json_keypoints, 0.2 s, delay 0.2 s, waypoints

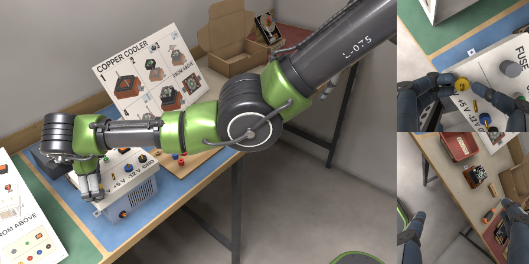R 491 -79 172, 57 14 -81, 80 -30 51, 126, tips 0 -75 146, 12 74 147, -12 74 147. L 528 660 118, -2 0 -100, 91 -41 -2, 25, tips 0 22 129, 12 -21 131, -12 -20 131. Base. Camera -64 722 703, 66 -41 -63, -57 -82 -7
{"right": {"points": [422.5, -96.5, 269.5, 432.2, -57.2, 134.9, 549.6, -101.2, 209.9], "thumb": [0.0, -74.9, 145.6], "index": [11.5, 73.7, 146.7], "middle": [-11.5, 73.7, 146.7]}, "left": {"points": [530.9, 660.4, 238.4, 549.0, 651.1, 118.0, 507.8, 669.5, 118.8], "thumb": [0.0, 21.7, 129.4], "index": [11.5, -20.6, 130.7], "middle": [-11.5, -20.4, 130.9]}, "base": [0.0, 0.0, 0.000]}

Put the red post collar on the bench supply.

{"right": {"points": [422.2, -96.7, 269.2, 431.8, -57.6, 134.6, 549.3, -101.6, 209.5], "index": [11.5, 73.6, 146.8], "middle": [-11.5, 73.6, 146.8]}, "left": {"points": [530.9, 660.4, 258.5, 548.8, 651.2, 138.1, 508.1, 669.4, 138.9], "thumb": [0.0, 21.2, 129.4], "index": [11.5, -20.2, 130.6], "middle": [-11.5, -20.1, 130.9]}, "base": [0.2, 0.0, 0.000]}
